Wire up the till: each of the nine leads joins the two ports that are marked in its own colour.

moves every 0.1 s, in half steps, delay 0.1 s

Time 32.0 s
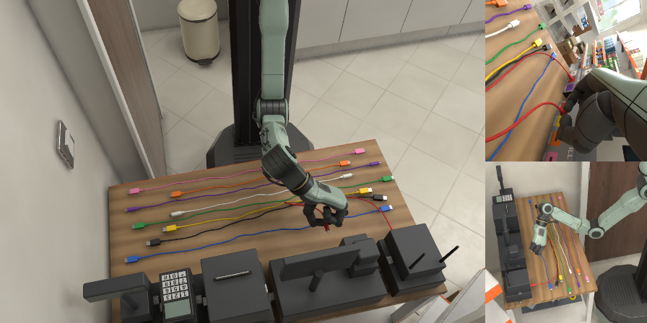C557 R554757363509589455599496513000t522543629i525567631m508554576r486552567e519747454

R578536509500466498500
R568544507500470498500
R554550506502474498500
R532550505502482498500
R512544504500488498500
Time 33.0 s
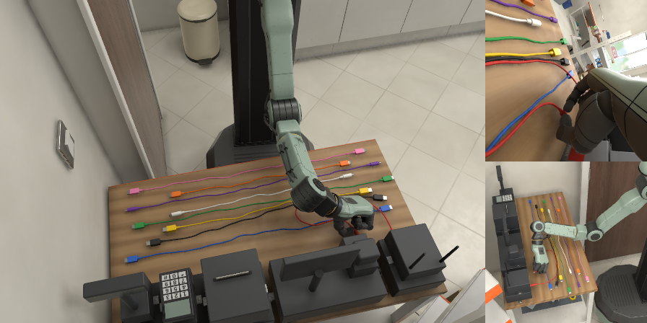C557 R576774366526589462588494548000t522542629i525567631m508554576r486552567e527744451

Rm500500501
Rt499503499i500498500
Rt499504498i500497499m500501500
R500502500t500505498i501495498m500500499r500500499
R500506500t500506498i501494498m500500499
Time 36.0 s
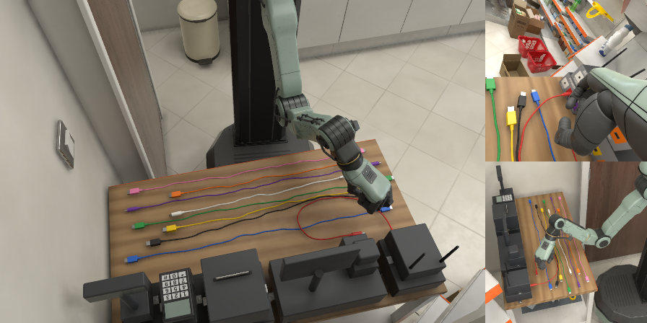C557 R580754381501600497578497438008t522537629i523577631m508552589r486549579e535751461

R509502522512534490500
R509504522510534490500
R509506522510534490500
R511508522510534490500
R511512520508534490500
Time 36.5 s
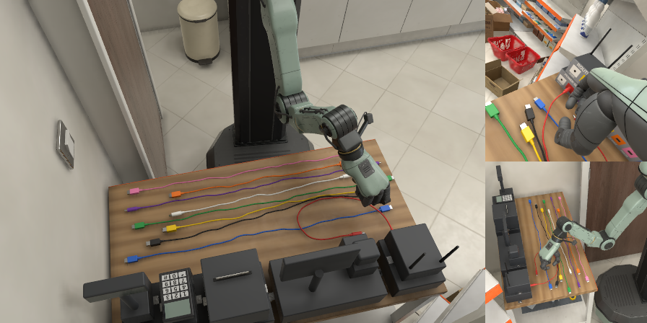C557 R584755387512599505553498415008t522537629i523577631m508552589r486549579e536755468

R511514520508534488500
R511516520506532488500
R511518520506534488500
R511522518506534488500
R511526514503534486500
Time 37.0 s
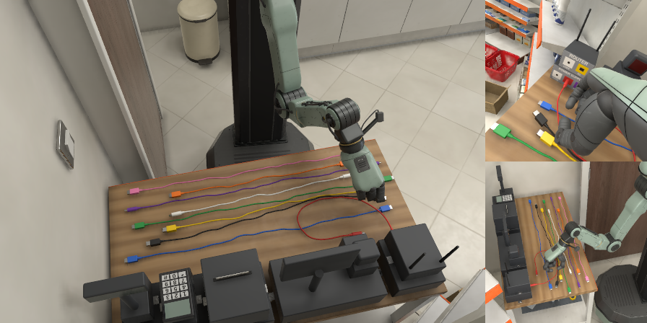C557 R587759393526597505523499403008t522537629i523577631m508552589r486549579e536760478

R511528514501534486500
R506530512502532488500
R506532508500530488500
R506532504500526490500
R504530502500518492500
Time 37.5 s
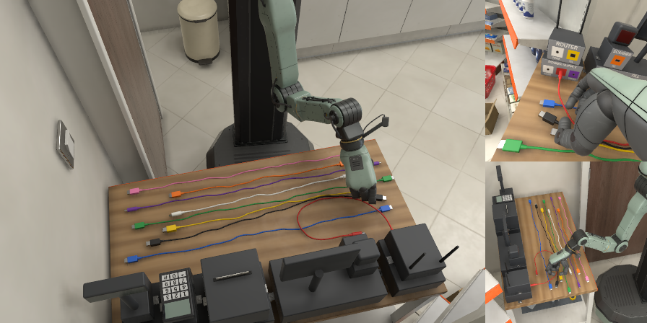C557 R590767395538593497492500400008t522537629i523577631m508552589r486549579e534765489

R502524500500512496500
R500512502
hold
hold
hold
R514506497500502500500
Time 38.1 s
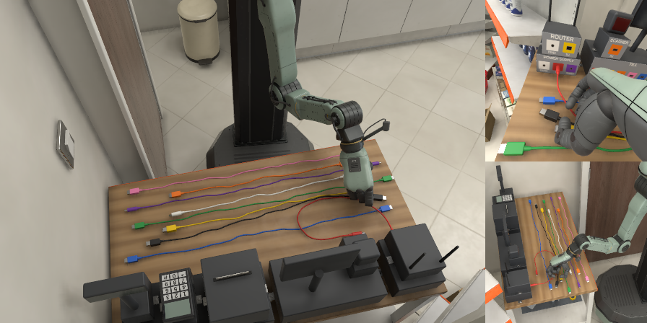C557 R590771395540592494485500401008t522537629i523577631m508552589r486549579e533766493

R528512495500504498500
R530520495500504500500
R524528495500504500500
R512528498
R504524500
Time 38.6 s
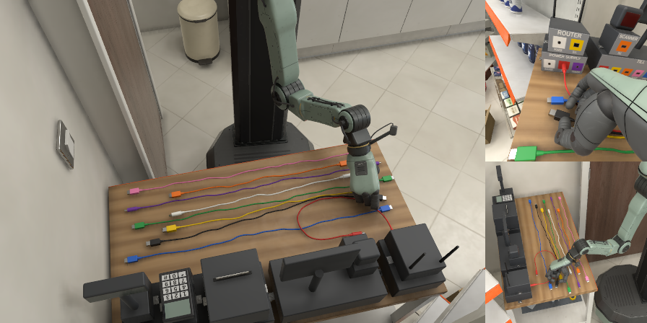C557 R596776394540592493482500402008t522537629i523577631m508552589r486549579e535766493

R500514502
Ri500499500
Rt500499500r500499501
Rt499500500i500498500
Rt500503500i501495500r500500501
Rt500504500
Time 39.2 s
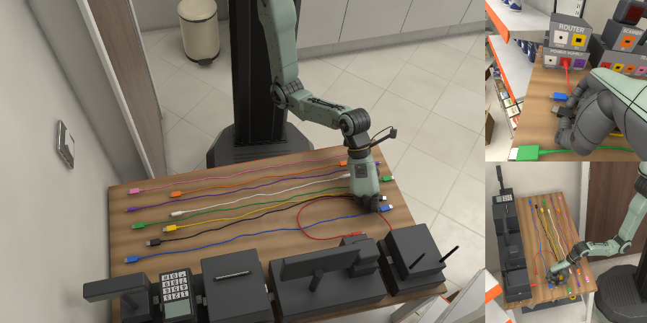C557 R597778394540591492481500402008t522537628i523577631m508552589r487548579e535766494

Ri501495500
Rt500497500i500499499
Rt500503498i500494497m500500499r500500499
Rt501509496i502489495m500500496r500500497
Rt501514494i502486493r500500497
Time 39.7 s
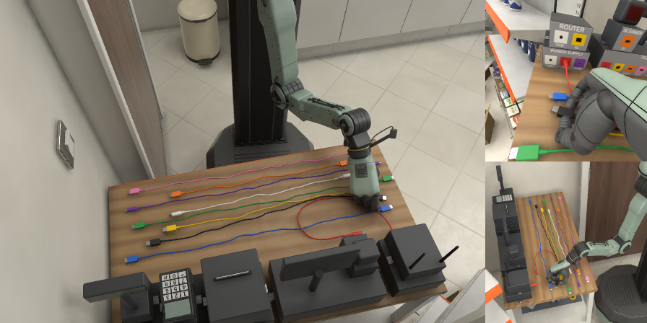C557 R597778394540591493481500402004t522538628i524572630m508552589r487549579e535766494

Rm500500496r500500496
R500504500i503486493m500500496
Rt502514494m500500496r500500497
Rm500500496r500501497
hold
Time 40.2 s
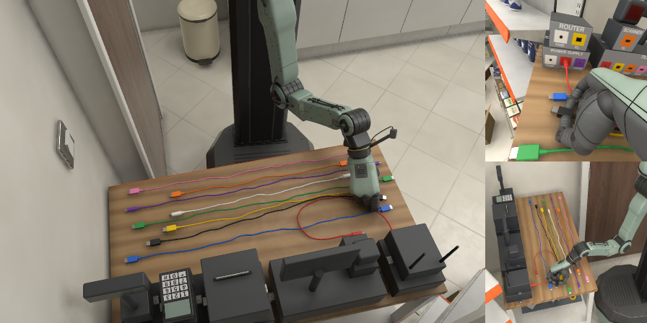C557 R597778394540591492481500402003t523540628i525571630m508552582r487549574e535766494

R500500500t501514494m500500496r500501497
R496476498500504500500
R486450497500506500500t501513495m500501497r500501497
R460438490500510500500t501511495i501488494r500501497
R433440483500516500500t501509496i501490495m500502498r500501498
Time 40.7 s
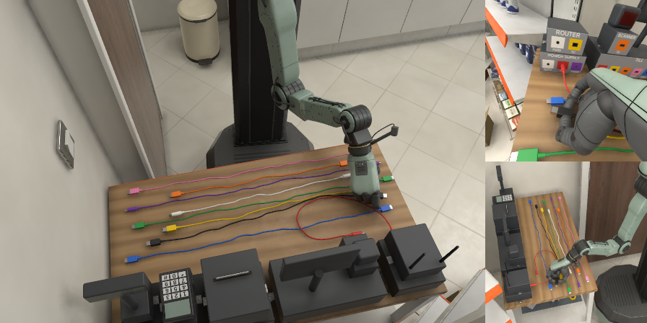C557 R595773394540591491479500402002t522540628i525571631m508553577r486550570e536765493

R415452477500520500500t501511495i501488494r500501499
R407466476500522500500t502512495i502487493
R403476474498522502500t501514494i502486492
R401482472498524502500t502514493i503485491
R401486472500526502500
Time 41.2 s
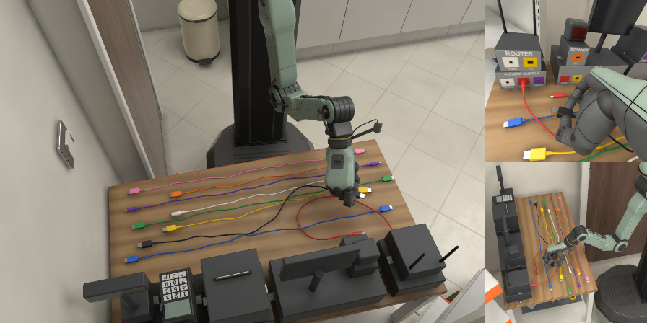C557 R572761387538591484461499408003t522540628i524571631m508555575r486552567e532765488

R401490472500528502500
R403492472500528500500
R403496472498530500500
R401498470498530502500t502513494i503487493
R401500470500530502500i503486492
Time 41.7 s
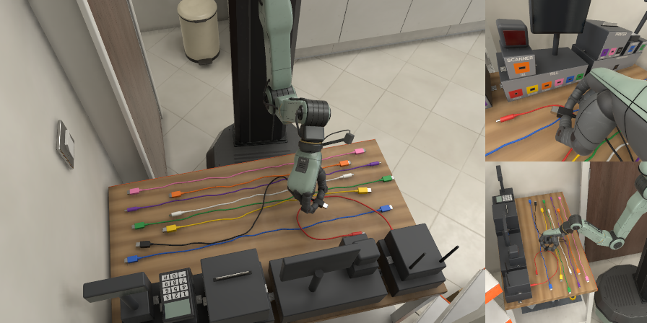C557 R545759379533591474439499421003t522540628i524571631m508555575r486552567e527764485

R403502470500530502500t502514493i503485491
R403504470498530502500
R403506468498530502500
R405506468500532502500
R405508466500530502500
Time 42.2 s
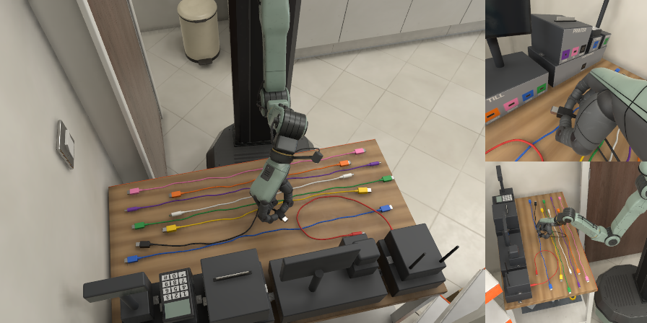C557 R517759371524591466419499441003t522540628i524571631m508555575r486552567e522762480

R405510466498528502500
R405512464498528502500
R407514464498528502500
R408516461500526502500
R408518457500526502500
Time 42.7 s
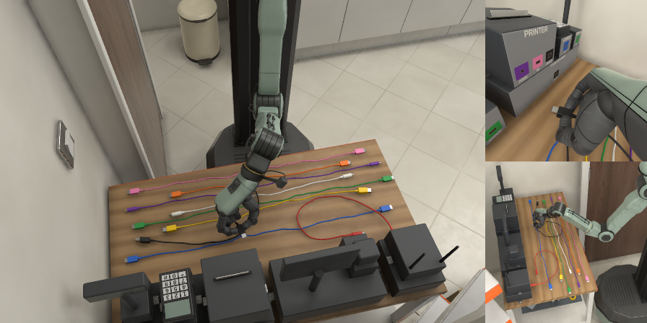C557 R490762361513591461406498465003t522540628i524571631m508555575r486552567e515758471

R410522455498524502500
R416526453498522502500
R428528449498518502500
R442528446498516502500
R466524447500510502500
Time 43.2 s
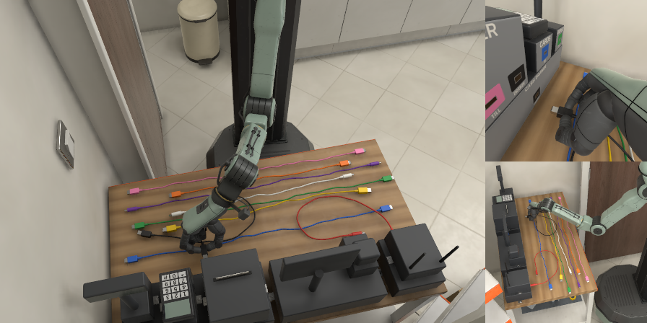C557 R466769349504591459401498485003t522540628i524571631m508555575r486552567e508750460

R490516454500504502500
R503506472498502502500
hold
Rt501513494i503487493
R500500500t500508496i501491495
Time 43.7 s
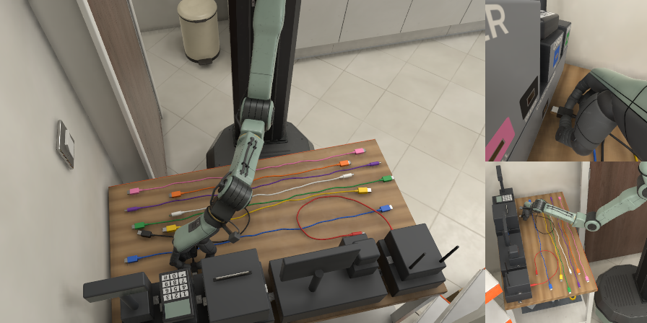C557 R461773339501591459400497491003t522540628i524571631m508555575r486552567e506744452

Rt500506497i501493496
hold
hold
hold
hold
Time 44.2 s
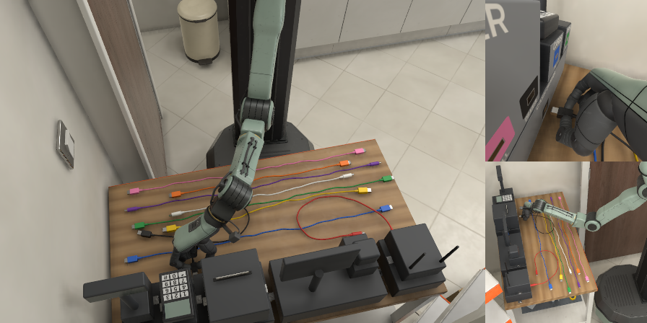C557 R461773339501591458401497491004t522540628i525571631m508555575r486552567e506744452

hold
R502498496500502500500
R502498492
R504498492500502498500
R502500494500504498500
R502498494
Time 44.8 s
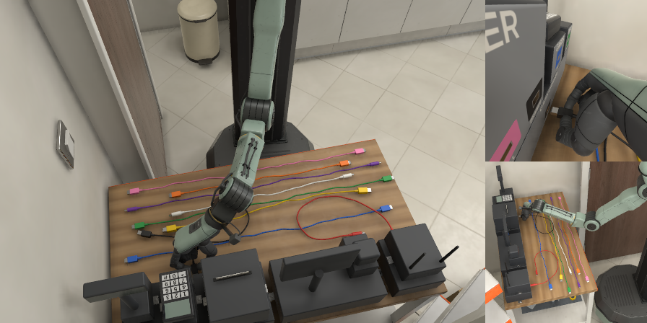C557 R461773338501591458400497492004t522540628i525571631m508555575r486552567e506743451

R502500494
R502500494
R502500494
R502498492
hold
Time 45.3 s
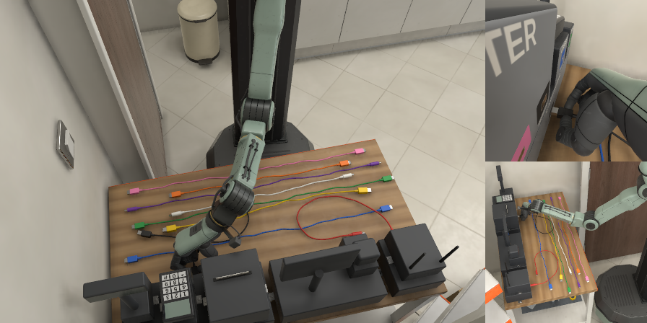C557 R462773336501591458400497493004t522540628i525571631m508555575r486552567e507742449

R502500496t502507498i501492496
Rt502509497i501491495
Rt502510496i501489494
R500500498t503512495i502488493
R500500498t503513495i503486493
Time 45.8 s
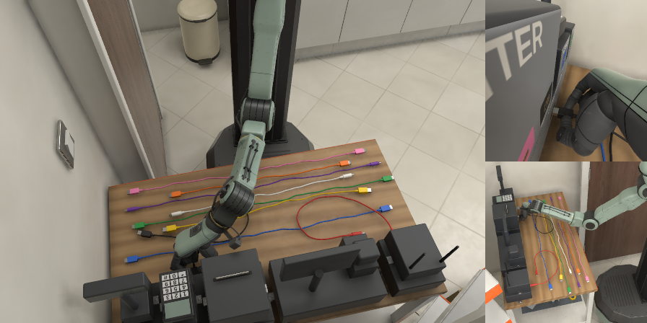C557 R462773336501591458400497493004t521540628i524571631m508555575r486552567e507741449

Rt504519491i504481489m500499501
R504500494t505526486i505475484
R506500490t505526485i505475482
R508500488t505527485i505474482
R507500486
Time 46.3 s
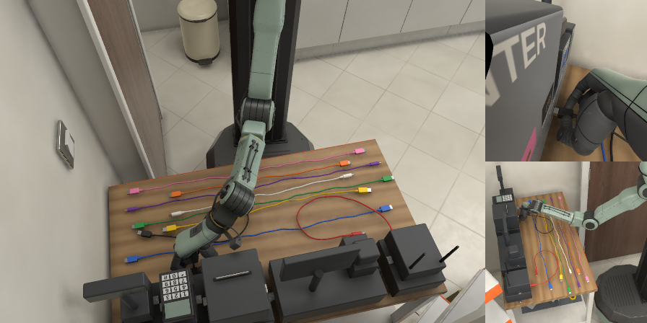C557 R462773335500591458400497493003t521541628i524571631m508554576r486552567e507741448

R507502484
R509500484
R509500484
R509500484
R511500480
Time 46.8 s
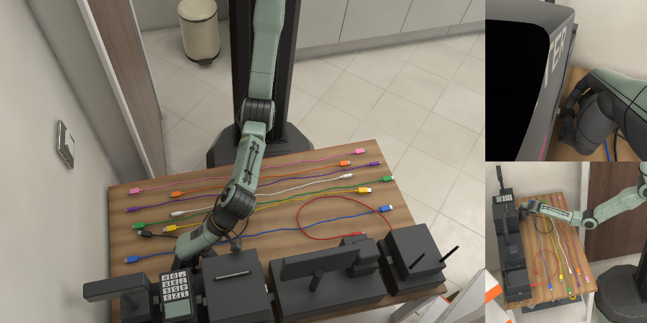C557 R462773334500591458400498494002t518542628i525572632m508554576r486552567e507739446

R511500478
hold
hold
hold
hold
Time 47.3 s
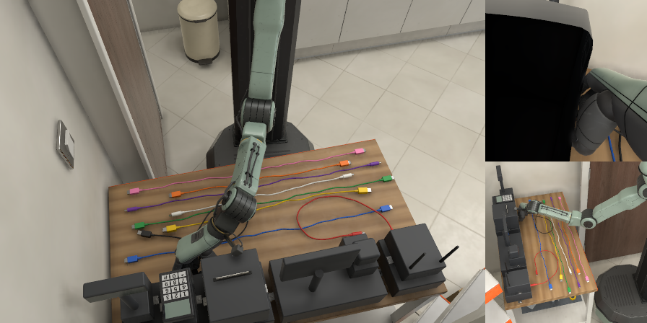C557 R463773332500591458400498494001t518542628i525572632m508554576r486552567e507738445

R510498490
R512498488
R511498486
R513498483
hold
R511498484
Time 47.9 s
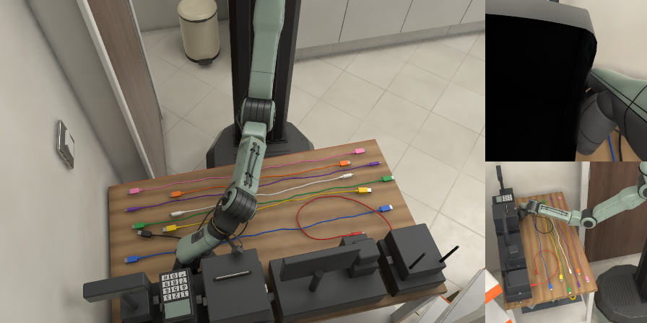C557 R463773332500591458400498494001t518543627i525572632m508554576r486552567e507737445

R511498484
hold
Rt507521488i504476484
R506498490t503509496i501489495
R500500496t500499500i500499500
R500500498i500501500
R500502500t501500500i501500500
hold
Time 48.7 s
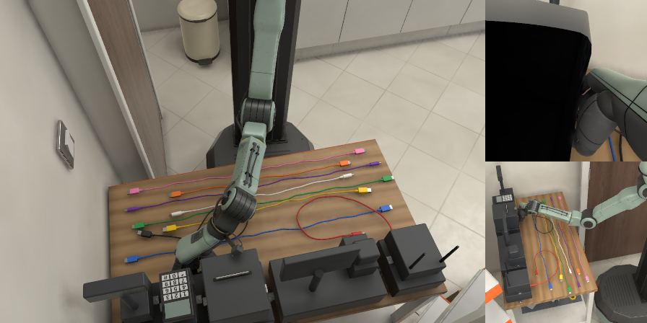C557 R463773331501591458400498493003t517541627i524573633m508554576r486552567e507738445

Rt500499500i500500499
R498500500t501494500i500505499m500500501r500500501
Rt503491502i499507498m500499506r500498505
Rt505492501i499505499m500500507r500497508
R500500502t504498500i499501499m500500507r500497508
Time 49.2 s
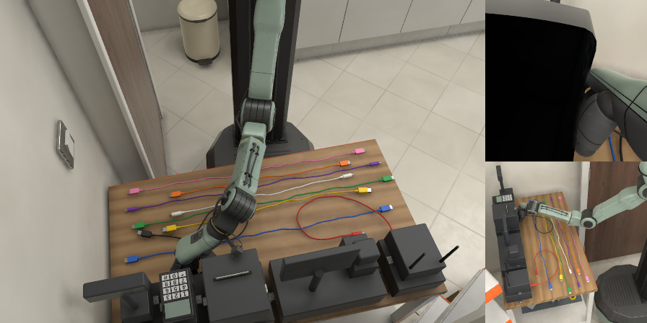C557 R463773331501591458400497493010t518536628i524578631m508553578r486551569e507738445

R499498514500494500500t502501500m500500507r500499506
R497498526500486498500t501502500i500499500m500499506r500500504
R493498534502484496500i500499500r500500503
R491496536502484496500
R495498524502490498500
